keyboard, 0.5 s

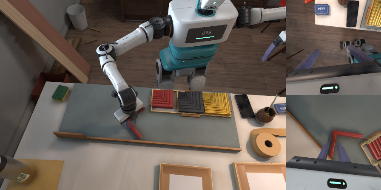R -67 902 388, -1 100 -1, 76 1 65, 34. L 706 764 705, 0 100 0, -99 0 -17, 128. Base. Camera 975, -1 85 53, 100 1 0

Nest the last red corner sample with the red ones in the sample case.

R> f23
